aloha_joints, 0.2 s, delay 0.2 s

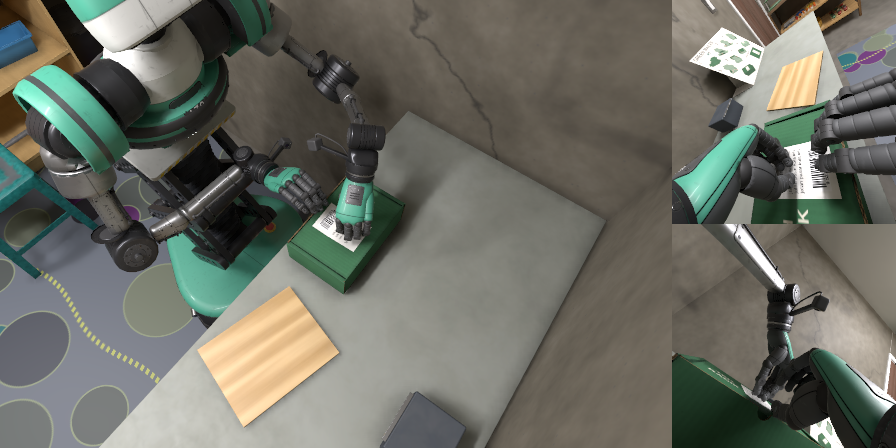R joints 25 18 -78 113 98 82 -98, 420 43 905, 91 -6 -40, 41 0 91, 21, tips 15 29 124, 21 65 126, 4 65 125, -12 65 121, -27 68 109. L joints 49 27 -38 104 60 -83 -18, 499 44 889, 0 4 -100, -42 91 4, 7, tips 15 -35 124, 21 -56 125, 4 -58 125, -12 -59 122, -27 -61 109. Torso joints 226. Base. Camera 754 -345 1755, -28 38 -88, 80 61 1
[0.861, 0.475, -0.666, 1.807, 1.042, -1.455, -0.308, 0.08, 0.015, -0.035, 0.124, 0.021, -0.056, 0.125, 0.004, -0.058, 0.125, -0.012, -0.059, 0.122, -0.027, -0.061, 0.109, 0.437, 0.314, -1.367, 1.968, 1.710, 1.439, -1.708, 0.21, 0.015, 0.029, 0.124, 0.021, 0.065, 0.126, 0.004, 0.065, 0.125, -0.012, 0.065, 0.121, -0.027, 0.068, 0.109, 0.226, 0.000, 0.000, 0.000]

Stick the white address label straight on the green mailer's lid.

[0.860, 0.471, -0.676, 1.789, 1.036, -1.454, -0.315, 0.18, 0.014, -0.036, 0.124, 0.021, -0.070, 0.128, 0.003, -0.064, 0.128, -0.012, -0.059, 0.122, -0.027, -0.061, 0.109, 0.419, 0.405, -1.388, 2.095, 1.703, 1.468, -1.740, 0.29, 0.015, 0.024, 0.124, 0.021, 0.070, 0.126, 0.004, 0.069, 0.126, -0.012, 0.070, 0.121, -0.027, 0.071, 0.109, 0.225, 0.000, 0.000, 0.000]
